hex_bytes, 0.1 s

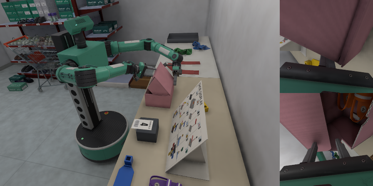R 46 558 1103, 89 37 27, -41 90 12, 50. L 208 661 1084, -19 71 -68, 19 71 68, 0. Base. Camera 1524, -5 55 83, 100 9 0

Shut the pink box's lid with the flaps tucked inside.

7F58917F171F7FC8888BB800800800800800800FFF800800800
